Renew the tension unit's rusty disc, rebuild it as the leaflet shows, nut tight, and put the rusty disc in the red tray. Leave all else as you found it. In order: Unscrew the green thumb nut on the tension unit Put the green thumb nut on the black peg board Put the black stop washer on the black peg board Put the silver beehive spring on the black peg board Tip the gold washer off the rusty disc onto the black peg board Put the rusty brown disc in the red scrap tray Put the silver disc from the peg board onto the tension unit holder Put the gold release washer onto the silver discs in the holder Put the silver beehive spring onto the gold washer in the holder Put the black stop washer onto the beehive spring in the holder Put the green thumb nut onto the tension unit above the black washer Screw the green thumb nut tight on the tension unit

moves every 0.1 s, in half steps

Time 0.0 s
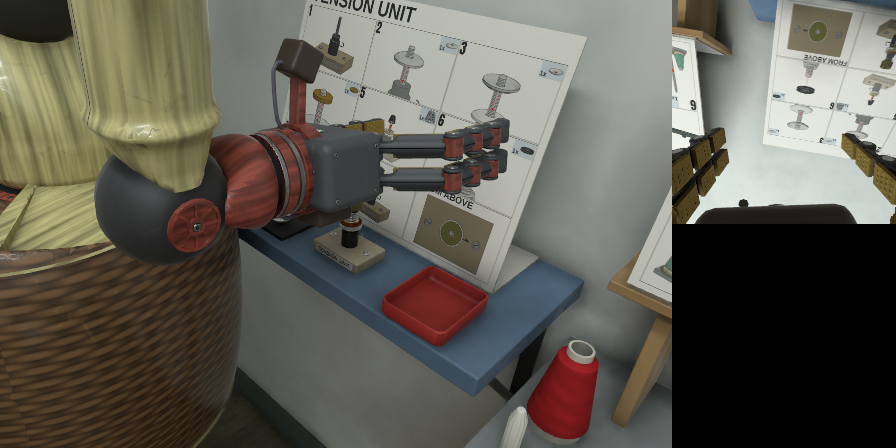C531 R528547374575507566434520572132e470439336

R499498502
B499499500
B495496500
B490492500
B486488500
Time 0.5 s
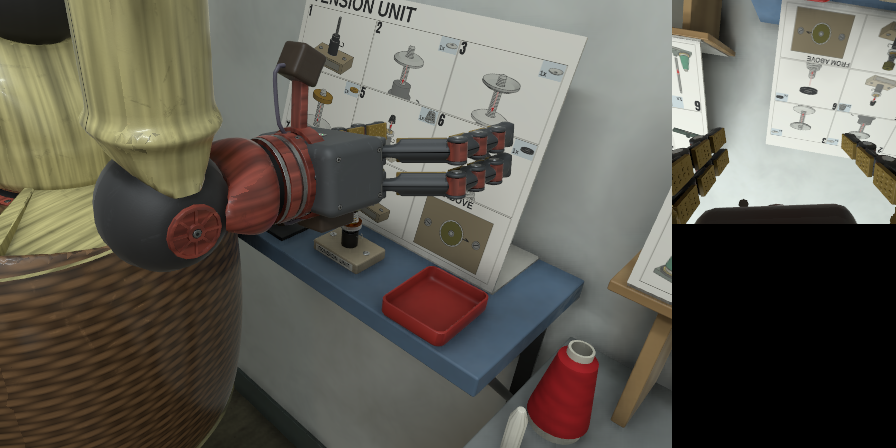C531 R528547371575507566434520573132e471439334

B481484500
B477480500
B473476500
R498496499 B469474499
B466471499
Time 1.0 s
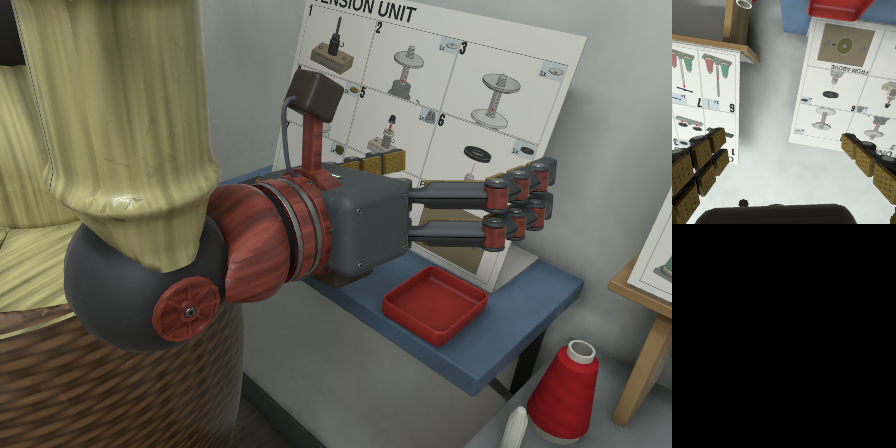C531 R531547353575507566434520573132e473439317

B464469500
B462468500
B461467500
B460466500
B460466500
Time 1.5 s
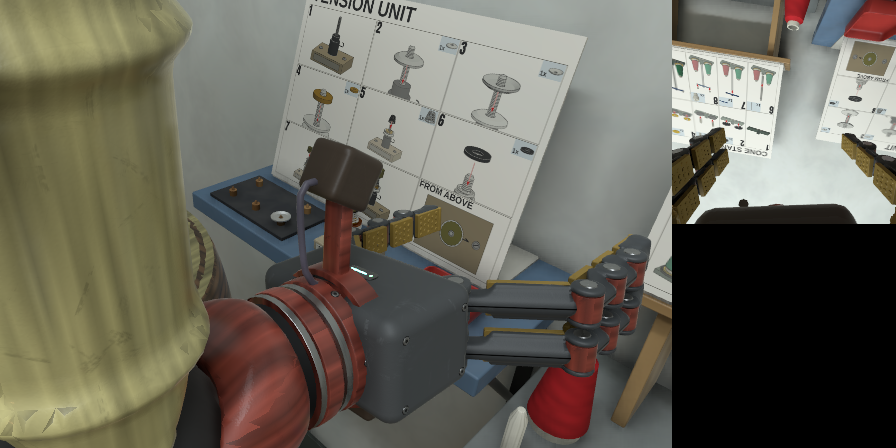C531 R535547329575507566434520573132e477439291

B461467499
B463468499
B465470500
B467472500
B470474500
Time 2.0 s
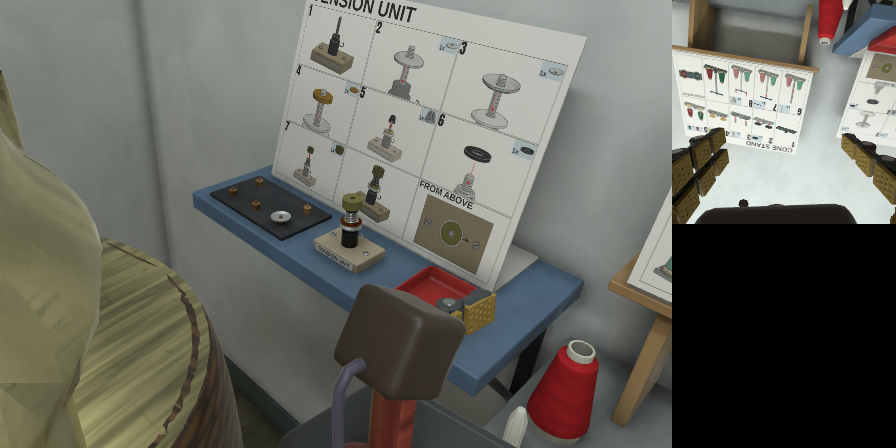C531 R539547301575507566434520573132e480439265

B473477500
B477481500
B482485500
B487488500
B492492500
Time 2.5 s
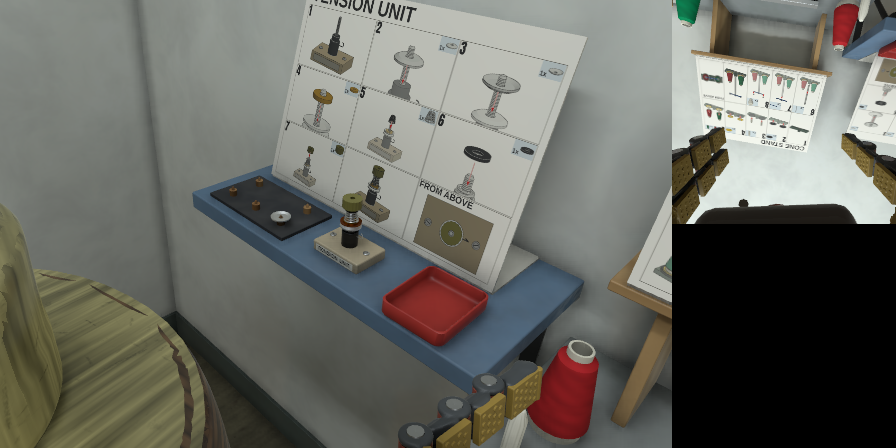C531 R540547288575507566434520573132e483438251

B496497500
hold
hold
hold
hold
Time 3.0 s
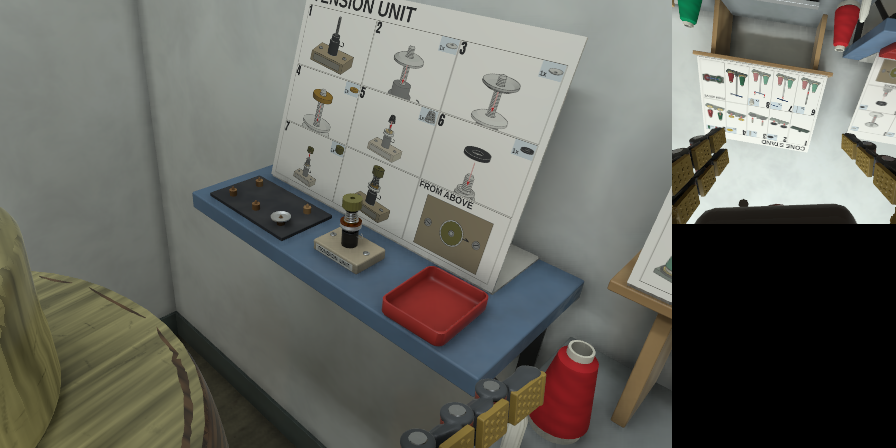C531 R541547287575507566434520573132e483439249

R495498512484494496460
R488498526467488492460
R481498546454484492460
R474498565450480491500
R466498584445474488500
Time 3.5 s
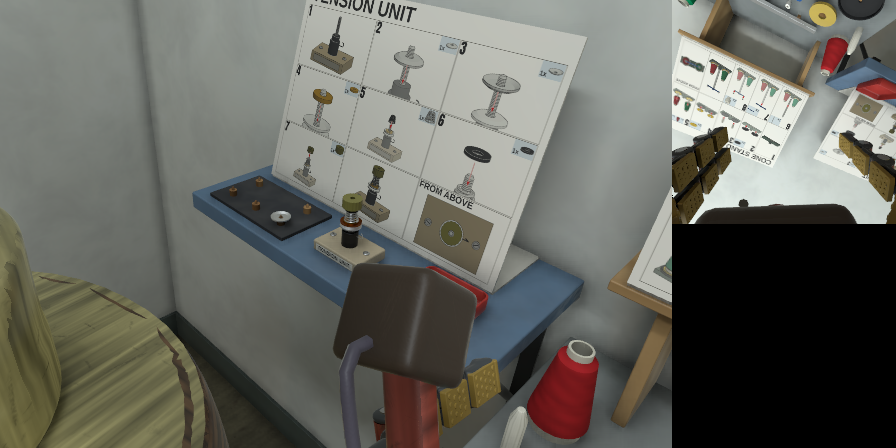C531 R536547298567525570429548551125e478429262

R461500595442470484460
R461498602440464483460
R460498600439458481460
R462498591441456481460
R464498582448456483460
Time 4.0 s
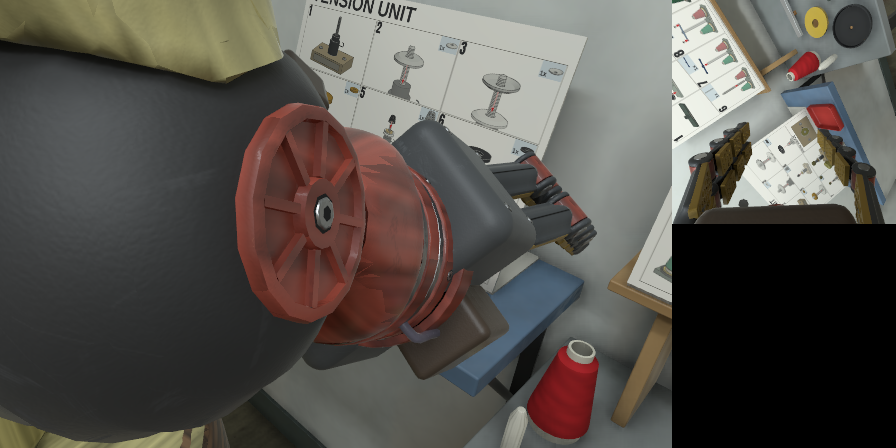C531 R527548322551551569431572497084e458416293

R466494575452456484460
R471494568457458485461e400498537
R471496564460458484500e421498513
R472496565464454483500e451492495
R501498498500500500500e500500500
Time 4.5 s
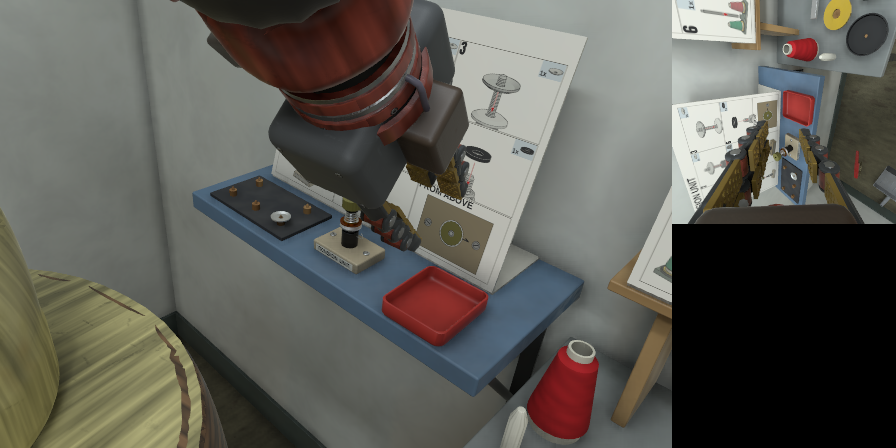C531 R519548341534572561455569444039e436413301

hold
hold
hold
hold
R498498501500498500500
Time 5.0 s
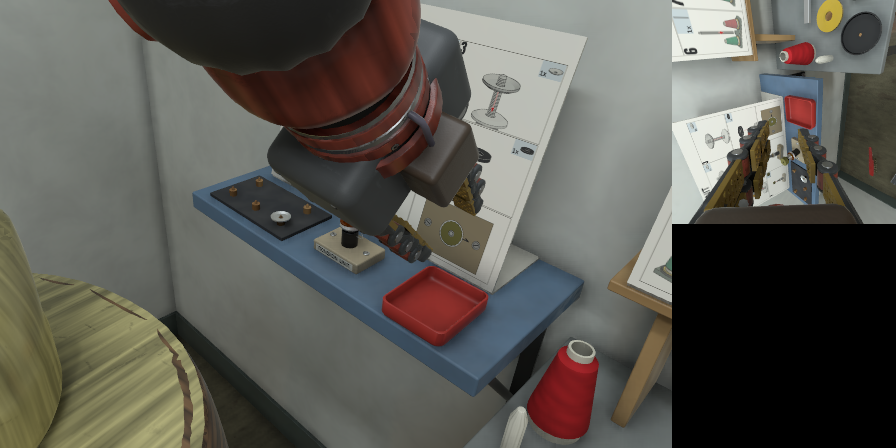C531 R520549337537569563448571453036e438414302

R504498507495492497500e498502499
R509498516488482493500e499502496
R516498535483474490500e512498493
R520498553482470488500
R520502567480466487500
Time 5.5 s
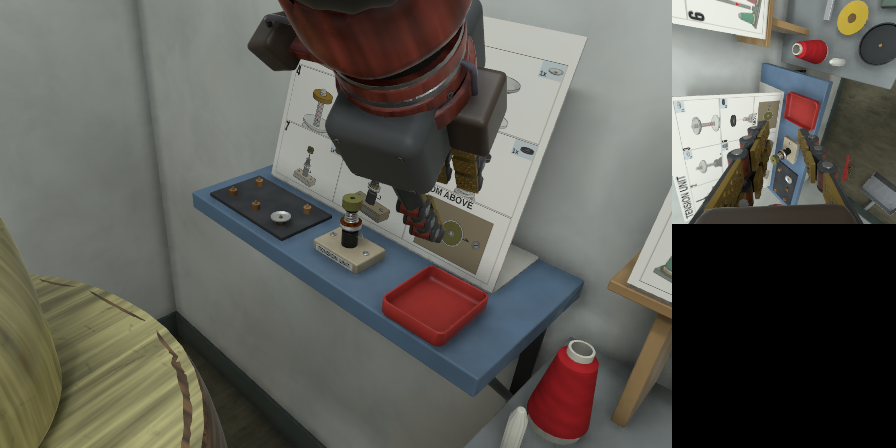C531 R524549346530574560465567434036e440414300

R516504574479462485500
R511504578479458483500
R504504578477456483500e536504511
R498506579475454484500
R492508577472452487500
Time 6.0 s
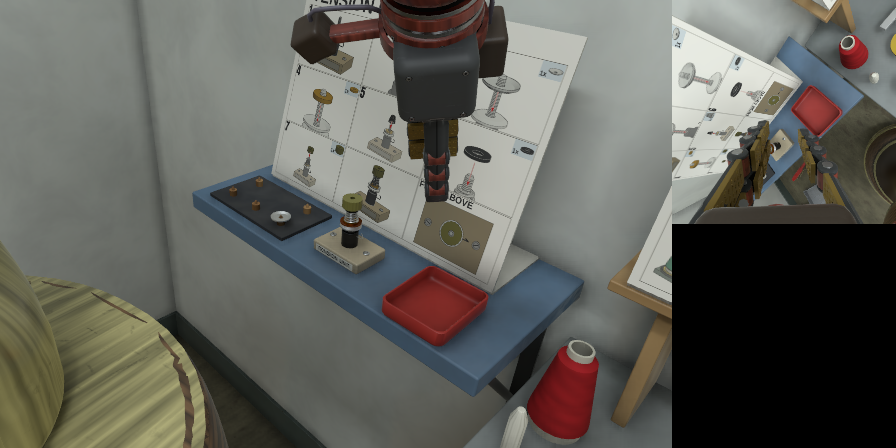C531 R526552367519584551505551414036e451414302

R487508576468450490500
R482508573467450492500
R476510573465450493500
R468512573465448495500
R465512571468450496500
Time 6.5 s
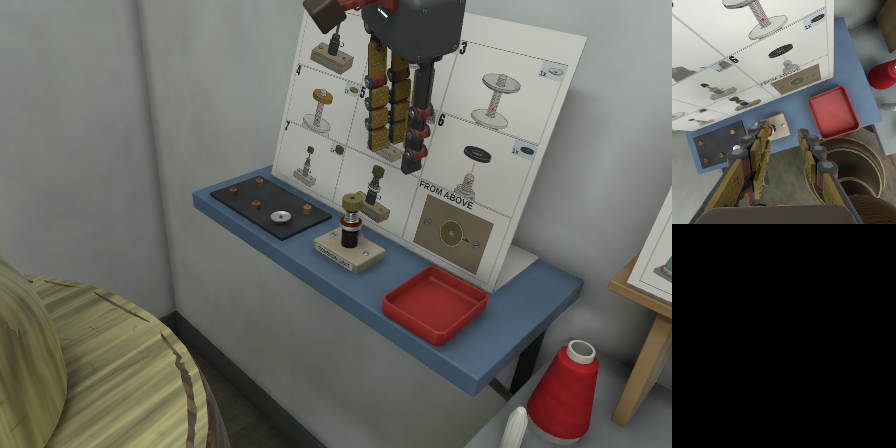C531 R520555387506596526549520415036e464411317

R467512569468454498500
R469510562471462501500
R471510555476472502500
R480506541480484503500
R486502524483494505500
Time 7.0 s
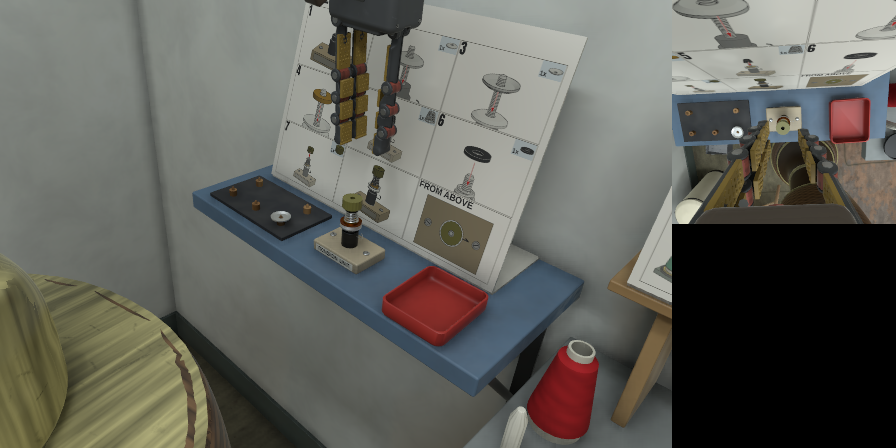C531 R513558402501600504570502428036e470416336

R494500510
hold
R501496496
R499496496500500500500
hold
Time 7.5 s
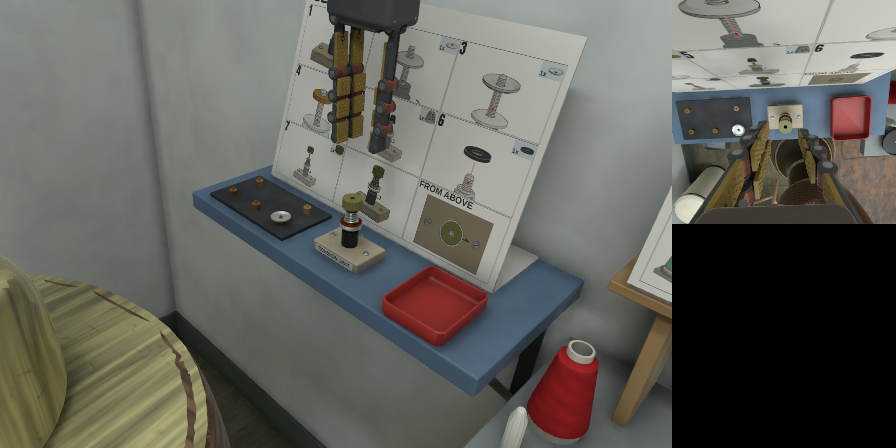C531 R512559403500600500570500428036e471417339

R502498499
hold
hold
hold
R500494494
hold
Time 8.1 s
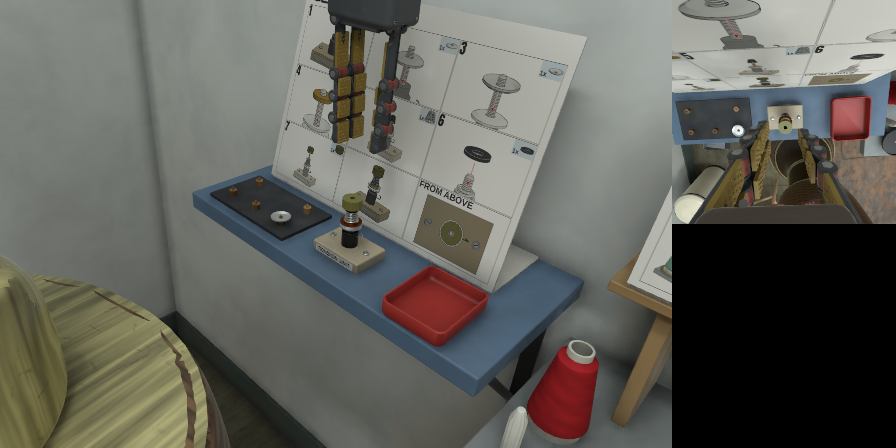C531 R513558403500600500570500428036e471417339

hold
hold
R499500496500522500500
R499502496500546500500
R498508494501562502500
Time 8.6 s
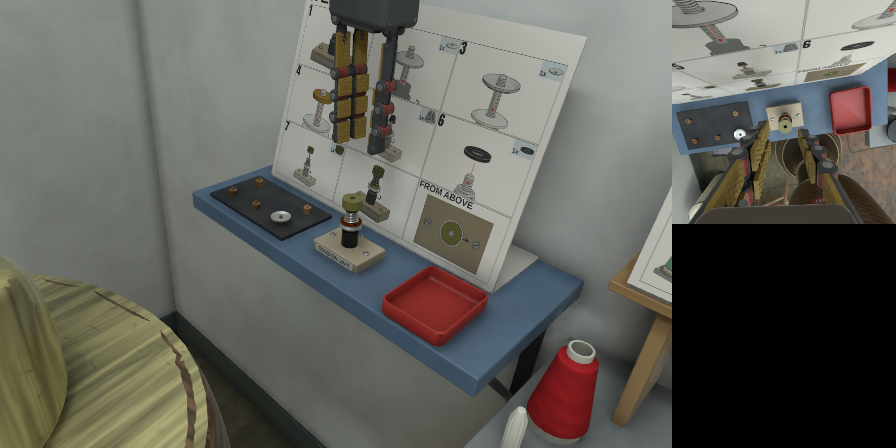C531 R512559403500600500557500418036e471417339

R496512493501570502500
R496518493500578500500
R496520493500586500500
R495524491502592499500
R495526491502596499500
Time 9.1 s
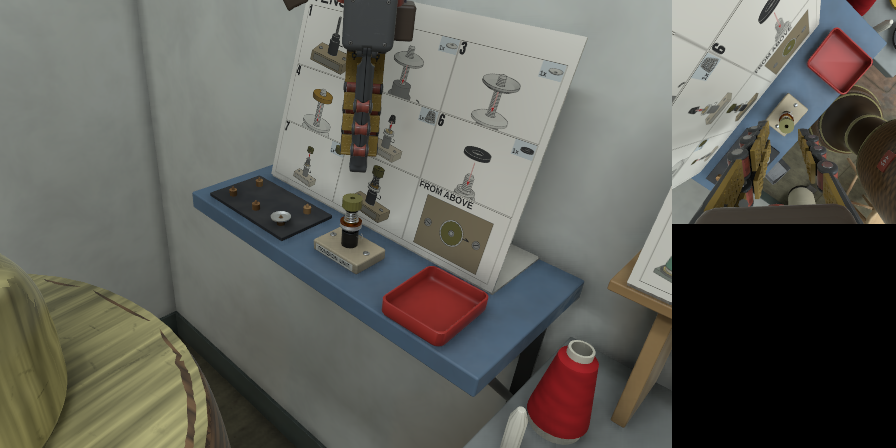C531 R512564402500600500495500400036e472419341

R494526491501598502500
R497526495501600502500
R499528496500600500500
R499528498502598499500
R499524498502594499500
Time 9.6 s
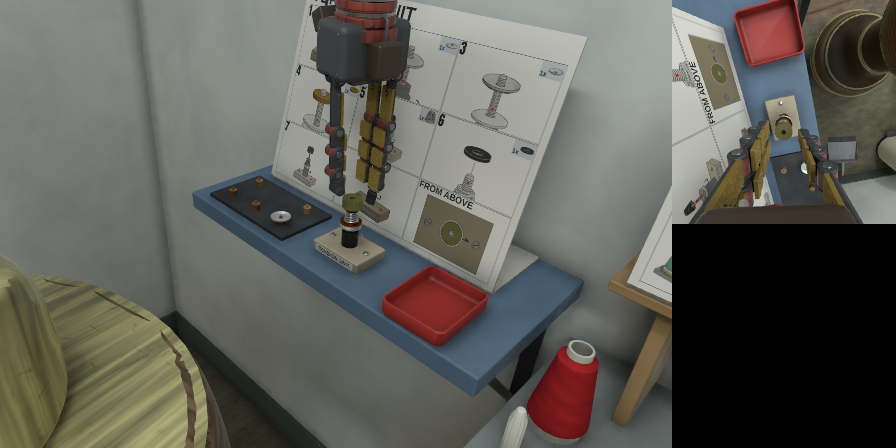C531 R511572401500600500418500443036e475422345

R499520498502590499500
R499518496500582500500e512508522
R499514496501576502500e514508521
R501510498500566500500
R501506498500554500464
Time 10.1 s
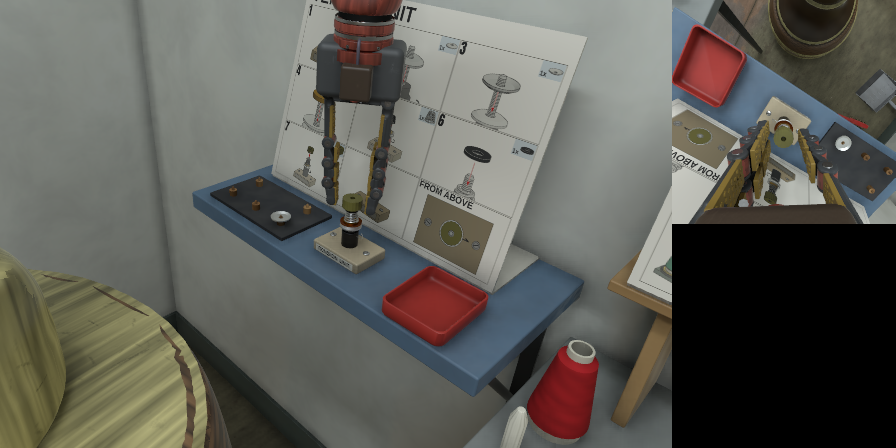C531 R511578401500600499403500523036e477424348

R499500498502530499500
R499496498502510499500
hold
hold
hold
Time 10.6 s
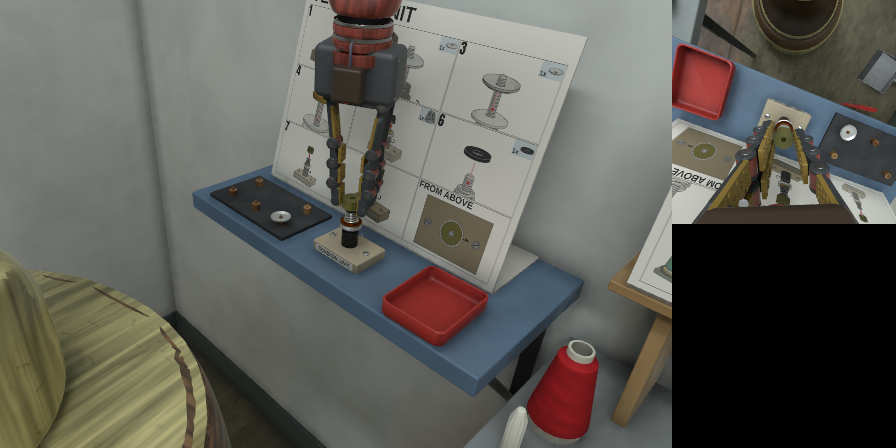C531 R510578401500600500407500536024e477424348

hold
hold
hold
hold
hold
hold
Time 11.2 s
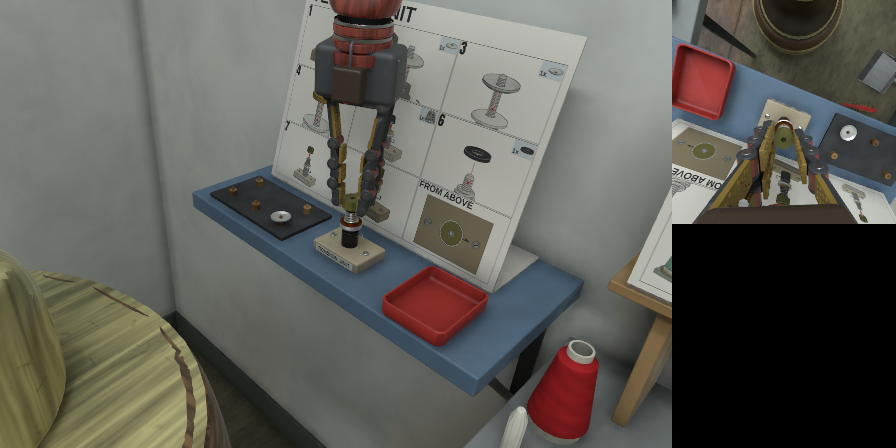C531 R510578401500600500407500536023e477424348

R501498498500458500500
R501498498500414500500
R501498498499396498500
R499498498499394498500
R499498498499394498500
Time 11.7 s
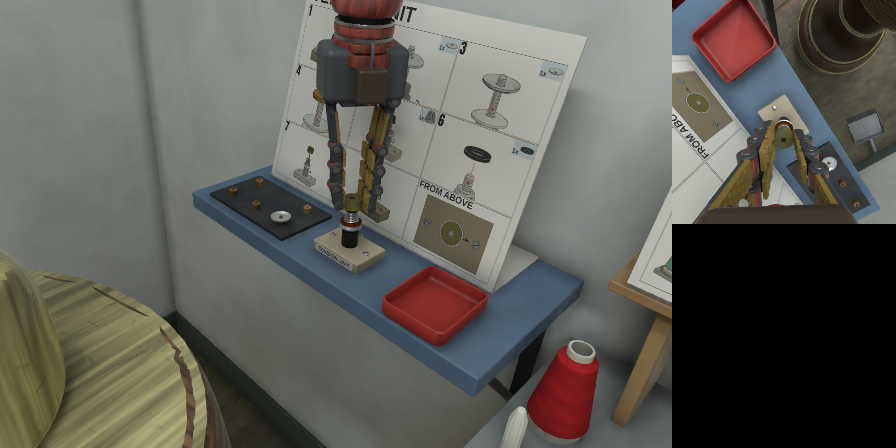C531 R511578401500600500403500477023e477424348

R499498496500394500500
R499498496500394500500
R499498496502396499500
R499498496501396498500
R499498496499394498500
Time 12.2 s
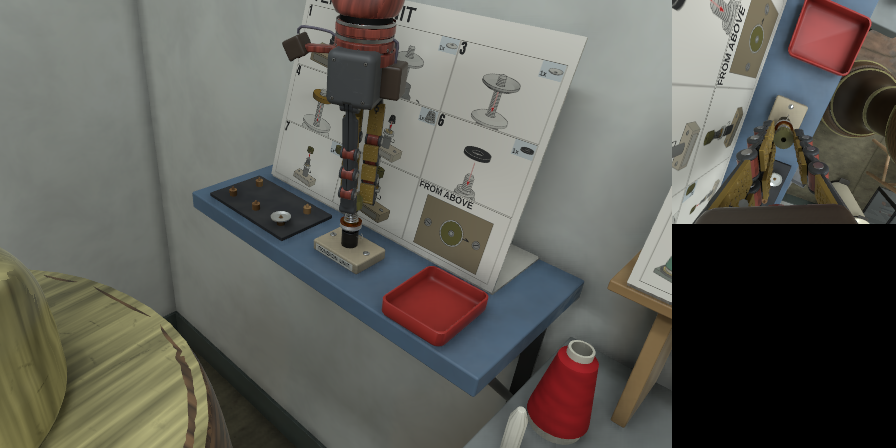C531 R511578401500600500474500403023e477424348

R499498496500394500500
R501498496500396500500
R501498496500396500500
R499498496499394498500
R499498496499394498500
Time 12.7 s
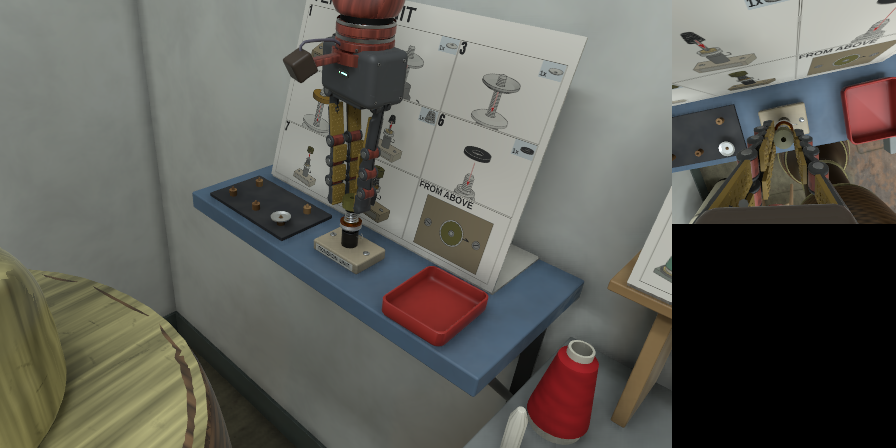C531 R511578401500600501566501425023e477424348

R499498496498394499500
R501498496498396499500
R501498496498396499500
R501498496499394498500
R501498496499394498500
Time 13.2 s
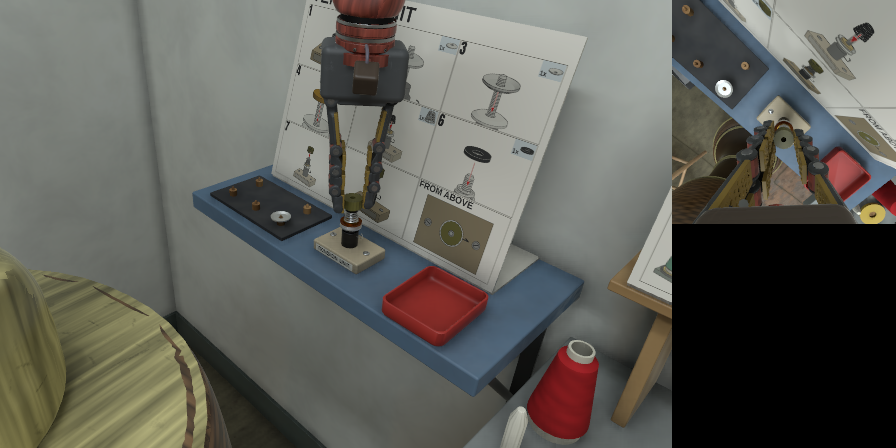C531 R511578401499600500599501512023e477424348

R501498496499394498500
R501498496499394498500
R501498496499396498500
R501498496499396498500
R501498496499394498500
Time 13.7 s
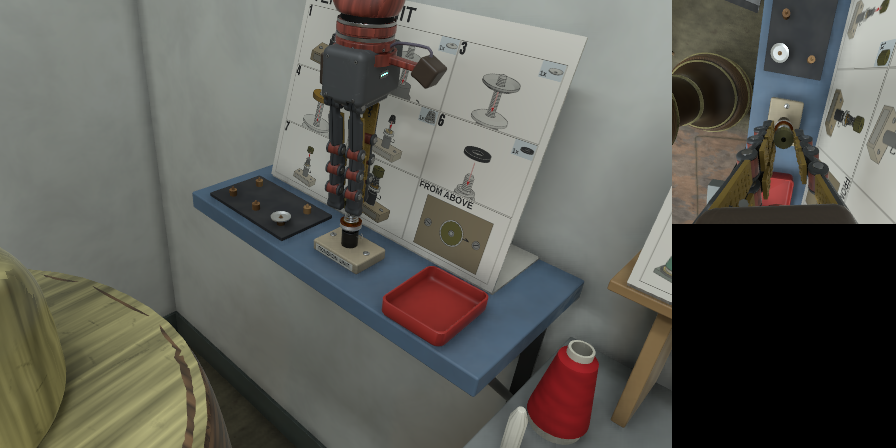C531 R511578401499600500554501584023e477425348

R501498496501394498500
R501498496501394498500
R501498496501394498500
R501498498499396498500
R501498498499402498514
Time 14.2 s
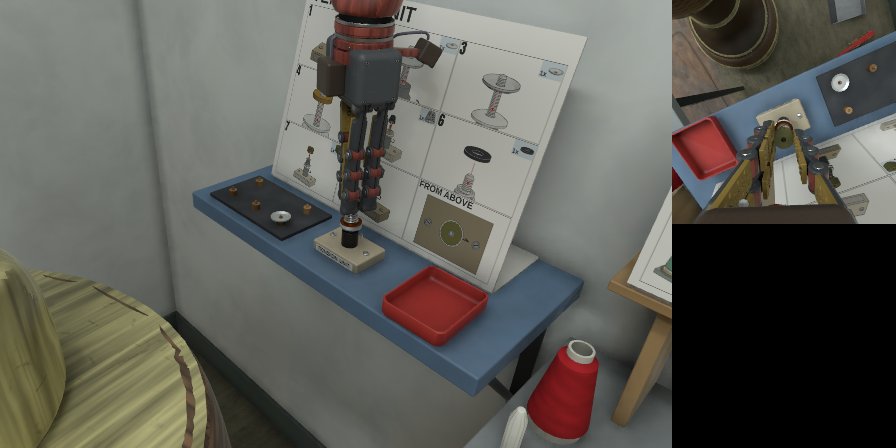C531 R510578401500600500452500588023e477425348

R501498498499438498509
hold
R501498498500496500500
hold
hold
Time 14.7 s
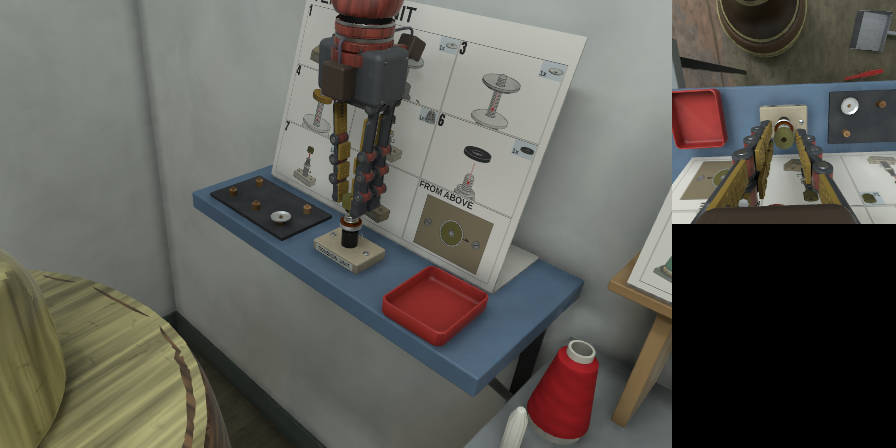C531 R511578401500600499429500571032e477425348

R499496498502508499500
R499496498502544499500
R499496496500582500500
R501496498500602500500
R501498498500606500500
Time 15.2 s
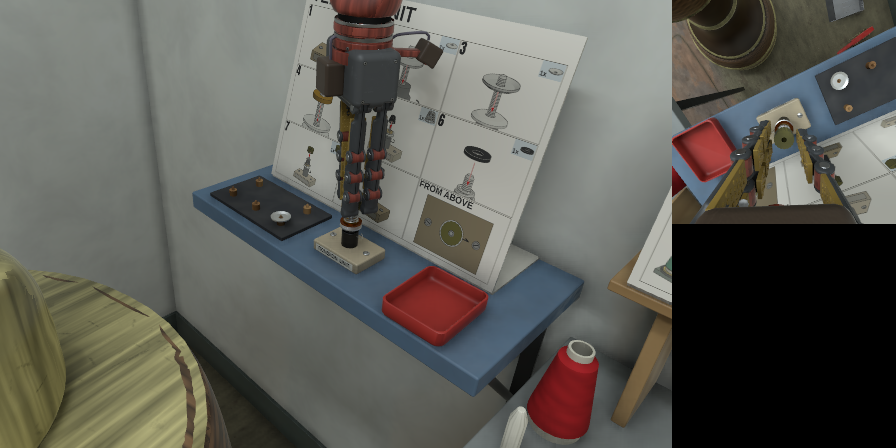C531 R511578401500600500472500596032e476425347

R501498498501606502500
R499498498501604502500
R501496498500604500500
R501496496500604500500
R499496496501606502500
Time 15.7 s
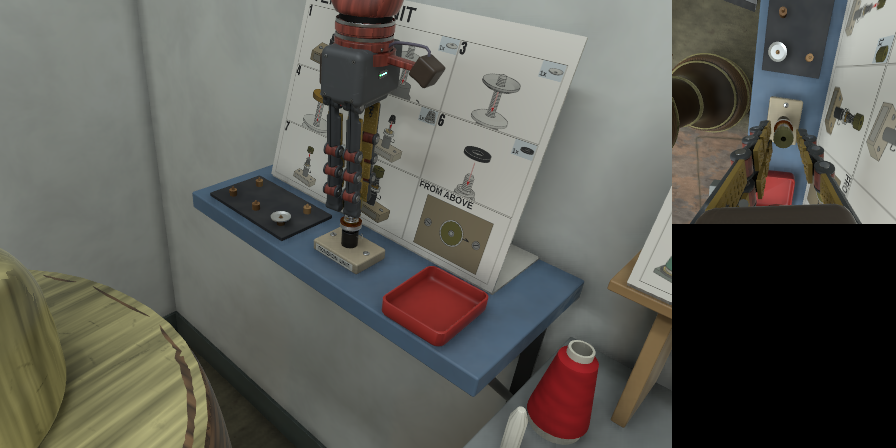C531 R511578401500600499564500577032e476425347

R499498498501606502500
R501498498500604500500
R501498498500604500500
R501496498500604500500
R501496496500604500500
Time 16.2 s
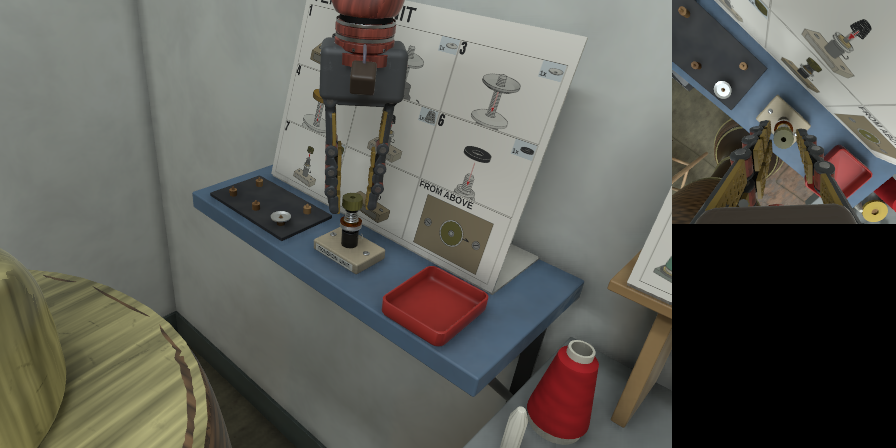C531 R511578401500600499600500490032e477425347

R499496496502606501500
R499496498502606501500
R501496498500604500500
R501498498500604500500
R499498498501604502500
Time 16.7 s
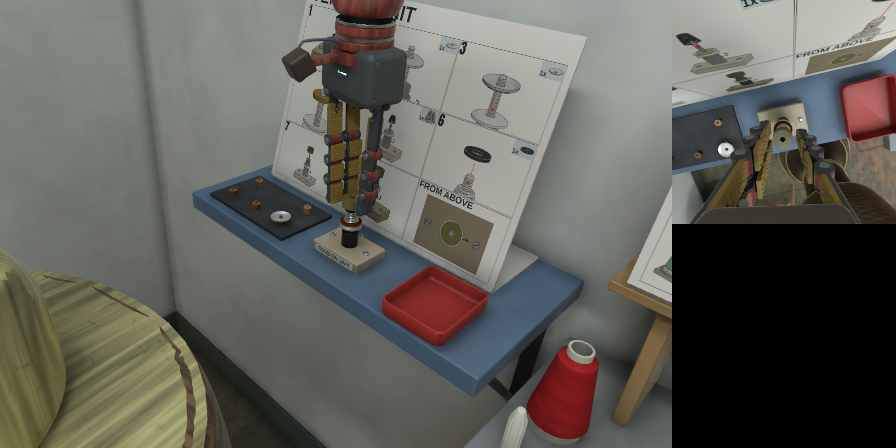C531 R511578400500600500556500417032e476425347

R499496498501606502500
R499496496500606500500
R499496496502604499500
R499498498502604501500
R499498498501604502500
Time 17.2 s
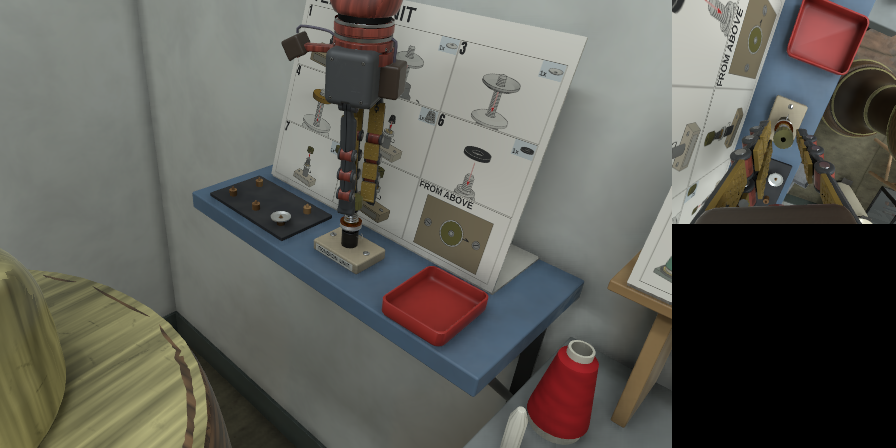C531 R511578401500600501454501411032e476425347

R499498498501604502500
R499498498500606500500
R499496496500606500500
R499496498500604500500
R499496498501604502500
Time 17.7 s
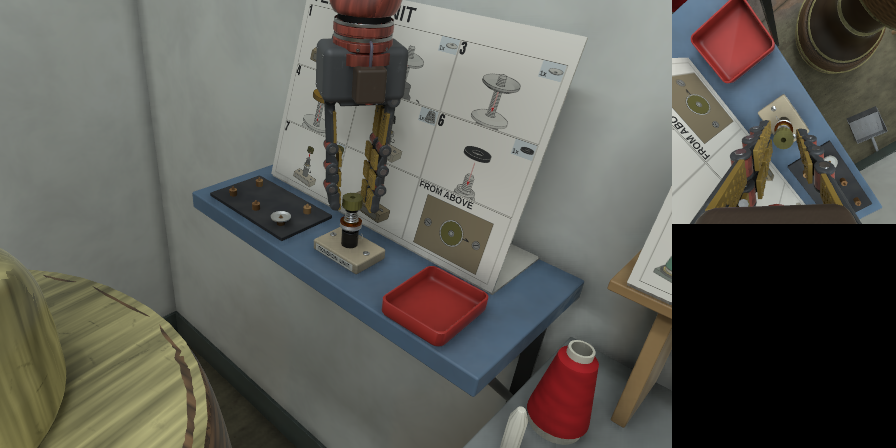C531 R510578400500600500402500479032e476425347

R499498498502598501500
R501498498502562499500
R501498498500522500500
hold
R499496498500500500487
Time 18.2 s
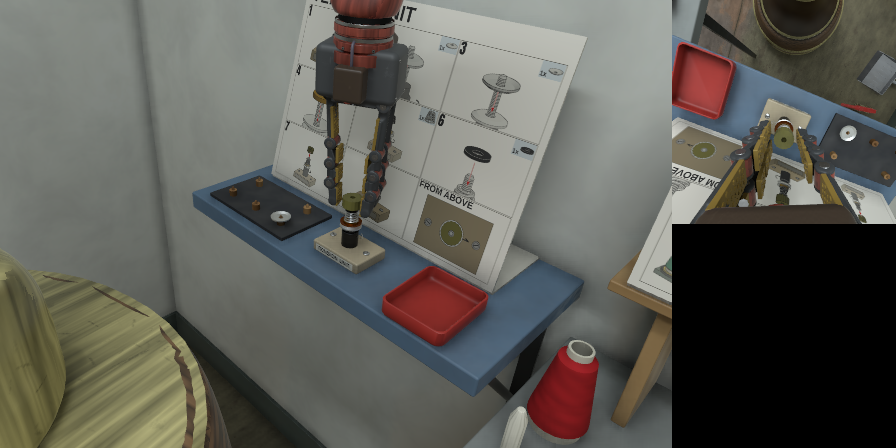C531 R511578401500600500406500535032e476425347

hold
hold
hold
hold
hold
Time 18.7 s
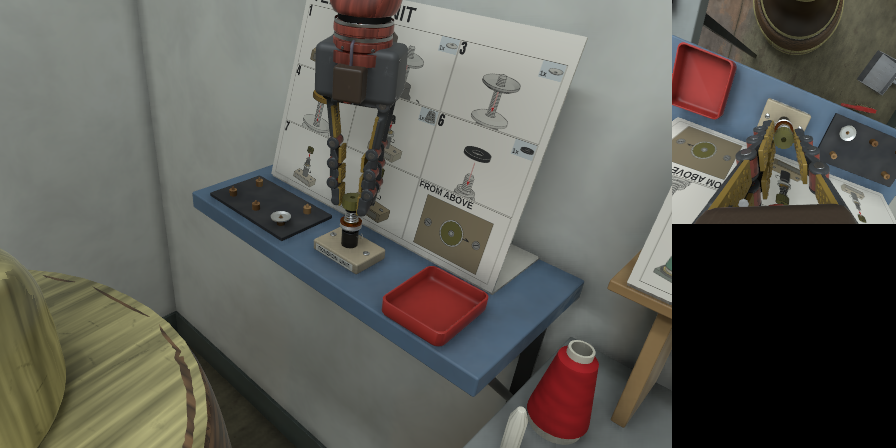C531 R510578401500600500406500535024e476425347

hold
hold
R499498498500500500494
hold
hold
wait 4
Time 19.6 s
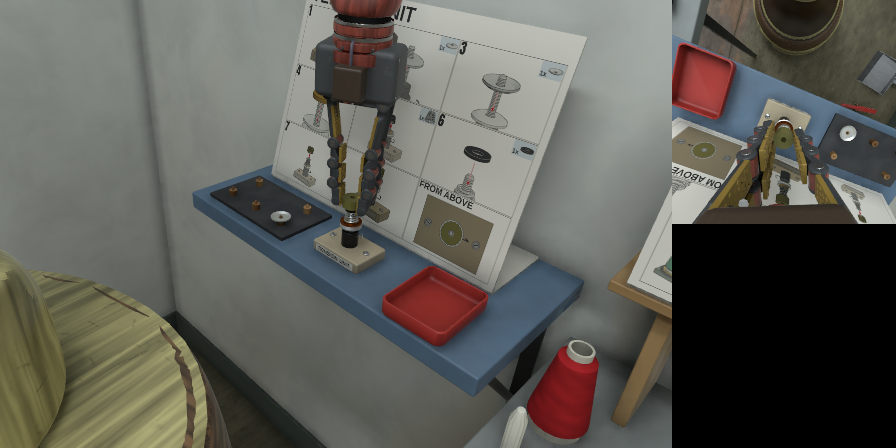C531 R510578401500600500406500535023e476425347

R501498498500456500500
R501498498500414500500
R499498498500396500500
R499498498499396498500
R499498498499394498500
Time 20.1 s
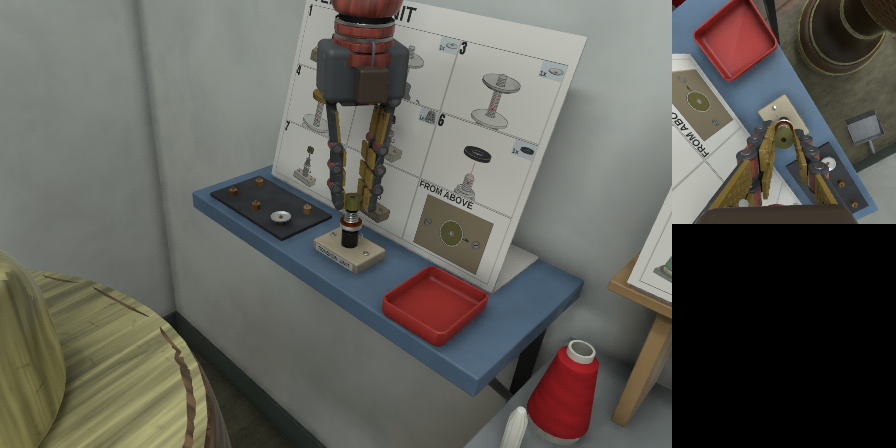C531 R511578401500600500406500466023e476425347

R499498496502394499500
R499498496502396499500
R499498496500396500500
R499498496499394498500
R499498496499394498500
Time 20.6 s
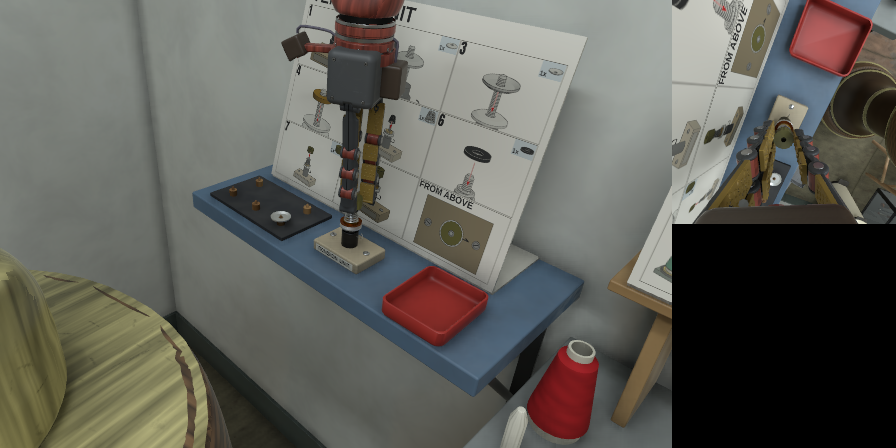C531 R511578401500600501475501403023e476425346

R499498496499396498500
R501498496498396501500
R501498496498394501500
R501498496499394498500
R499498496499396498500
